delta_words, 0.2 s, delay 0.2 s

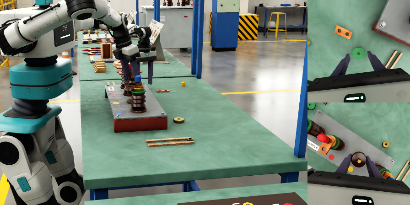R -77 393 1599, 23 96 17, 58 0 -82, 55. L -48 498 2027, 0 100 0, -76 0 -65, 71. Base. Camera 532, 0 28 96, 100 0 0

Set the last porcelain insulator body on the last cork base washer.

R down 29 tipaway 0 close 8 L right 1 down 21 tipaway 0 B500500500
